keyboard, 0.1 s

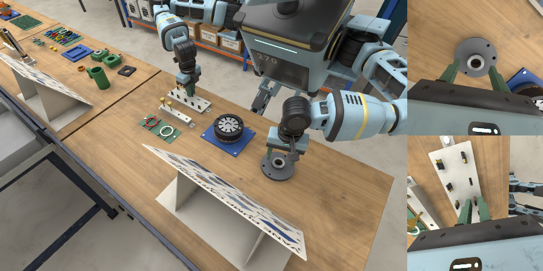R -104 669 802, 0 100 0, 63 0 78, 16. L 211 645 413, 0 100 -1, -94 0 35, 66. Base. Camera 1522, -5 77 63, 100 7 0

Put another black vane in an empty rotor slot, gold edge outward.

R> x16
